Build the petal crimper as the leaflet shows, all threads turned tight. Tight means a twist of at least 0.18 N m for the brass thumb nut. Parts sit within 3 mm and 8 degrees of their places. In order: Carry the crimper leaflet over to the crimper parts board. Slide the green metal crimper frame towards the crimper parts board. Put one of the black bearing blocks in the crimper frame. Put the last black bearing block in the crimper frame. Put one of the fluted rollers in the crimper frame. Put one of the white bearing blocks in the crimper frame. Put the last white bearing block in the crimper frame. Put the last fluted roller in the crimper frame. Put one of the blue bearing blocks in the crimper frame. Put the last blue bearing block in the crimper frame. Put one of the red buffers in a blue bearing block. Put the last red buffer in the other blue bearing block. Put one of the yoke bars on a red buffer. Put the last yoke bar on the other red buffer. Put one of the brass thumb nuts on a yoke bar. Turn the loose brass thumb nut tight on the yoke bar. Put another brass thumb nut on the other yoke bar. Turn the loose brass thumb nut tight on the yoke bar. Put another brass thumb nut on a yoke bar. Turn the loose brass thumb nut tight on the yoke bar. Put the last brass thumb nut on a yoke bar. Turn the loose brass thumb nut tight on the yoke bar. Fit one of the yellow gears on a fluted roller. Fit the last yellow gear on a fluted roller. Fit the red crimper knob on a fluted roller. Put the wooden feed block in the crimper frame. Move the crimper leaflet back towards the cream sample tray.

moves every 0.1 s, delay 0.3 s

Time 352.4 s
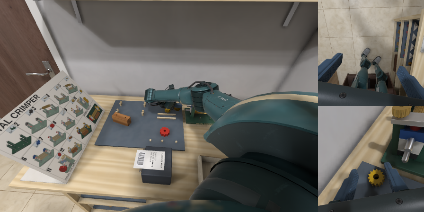C541 R527637412569557545554501416053e538570342 L383577234500600500531500595110e384535161 E458541

R500515498e490504498
R500509500
hold
hold
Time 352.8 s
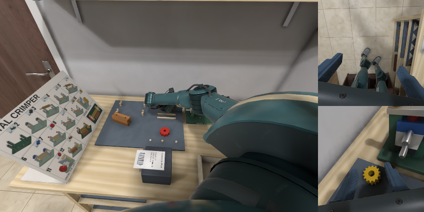C541 R528642411569557544554500416053e536573341 L383577234500600500531500595110e384535161 E458541

R500500500500500500460
R500500500500500500460
R499500500500500500460
R500500500500500500460
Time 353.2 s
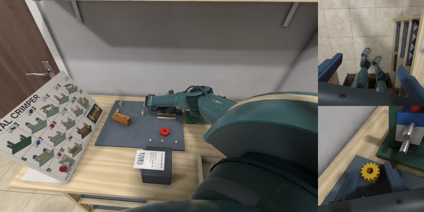C541 R528644411569557544554500416053e534573340 L383577234500600500531500595110e384535161 E458541

R500499500500500500466
hold
hold
hold
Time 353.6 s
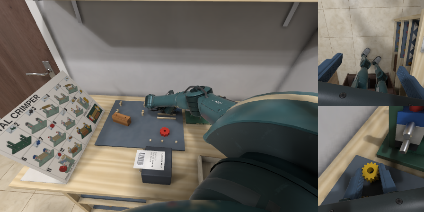C541 R528644411569557544554500416030e534573340 L383577234500600500531500595110e384535160 E458541

R501487500
R502472500500500501500
R507459499499501505500
R513451498499501508500
R518446497499501510500
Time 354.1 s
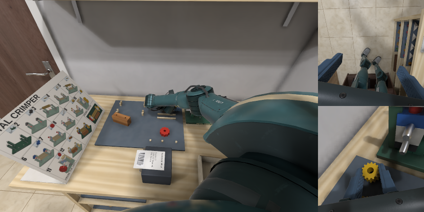C541 R528644411569557544554499416030e536572341 L383577234500600500531500595110e384535160 E458541

R522448496499501512500
R531459494499502518500
R539473493499502525500
R545486491499502528500
